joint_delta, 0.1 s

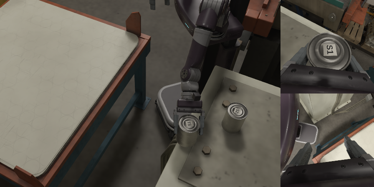R joints -23 -7 1 139 33 39 63, 279 -13 1217, 6 40 -92, 90 38 23, 94. L joints 49 33 16 87 53 -21 140, 418 703 1180, 31 79 -53, 93 -36 0, 87. Torso joints 837. Camera 762 1215 2244, -17 -57 -81, -95 30 -1

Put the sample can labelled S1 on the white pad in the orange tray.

R501499500501501500499500 L501498501501497500501490
